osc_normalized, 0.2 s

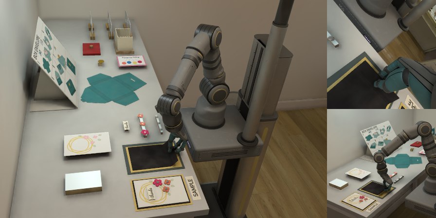R 288 231 24, 36 4 -93, -93 -3 -36, 0, tips 13 35 104, 18 43 105, 3 43 104. Base. Camera 587 1155 900, -22 -79 -58, -97 21 7

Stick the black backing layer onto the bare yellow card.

[0.009, 0.002, 0.008, 0.006, 0.040, 0.001, 1.00, 0.000, 0.000, 0.000, 0.000, 0.000, 0.000, 0.000, 0.000, 0.000, 0.000, 0.000, 0.000]
